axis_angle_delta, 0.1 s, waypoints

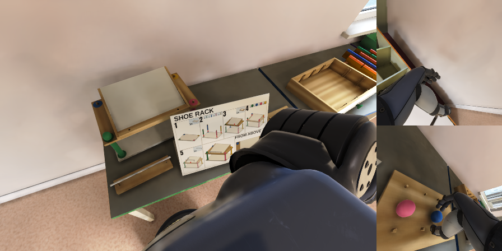R 159 -760 36, -11 -26 -96, 76 -64 9, 45, tips 15 17 124, 24 77 126, 6 76 126, -10 40 66, -22 39 60. L 421 520 308, 62 17 -77, -74 -20 -64, 78, tips 15 -1 124, 21 -93 126, 4 -93 125, -12 -94 122, -28 -95 107. Base. Head -40 56. Camera 104 -45 764, 42 -36 -83, -64 -77 0

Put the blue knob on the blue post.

right position: 0.0 0.0 0.1; rotation: 0.08 0.16 0.98 0.6; gripper: 2.0; thumb: 0.0 1.3 0.0; index: 0.0 -1.2 0.0; middle: 0.0 -1.3 0.0; ring: 0.0 0.0 -0.1; little: 0.0 0.0 0.0
left position: 0.0 0.0 0.0; rotation: -0.56 0.65 0.52 0.3; gripper: 7.7; thumb: 0.0 0.0 0.0; index: 0.0 0.0 0.0; middle: 0.0 0.1 0.0; ring: 0.0 0.0 0.0; little: 0.0 0.0 0.1
base: 0.0 0.0 0.0
head: 0.2 0.0
